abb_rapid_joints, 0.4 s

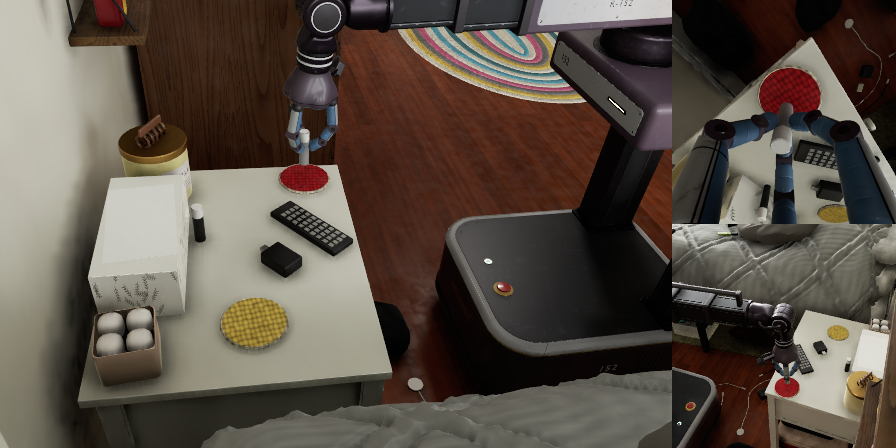R joints -6 95 95 -3 -86 -104, 695 55 81, 8 -4 -100, -34 94 -7, 13, tips 0 -15 146, 12 7 145, -12 7 145. Torso joints 458. Camera 827 978 648, -16 -76 -63, -98 17 5
MoveAbsJ [-5.9,94.7,94.6,-2.9,-85.8,-104.0], vmax, fine, tool0;
g_MoveTo 12.8;
Set_thumb [0.0,-15.0,145.8];
Set_index [12.1,7.3,145.3];
Set_middle [-12.2,7.2,145.4];
Set_torso [457.9];

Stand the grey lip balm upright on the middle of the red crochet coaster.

g_MoveTo 0.0;
Set_thumb [0.0,-8.2,143.0];
Set_index [4.1,3.3,141.3];
Set_middle [-3.4,1.9,140.8];
Set_torso [427.2];
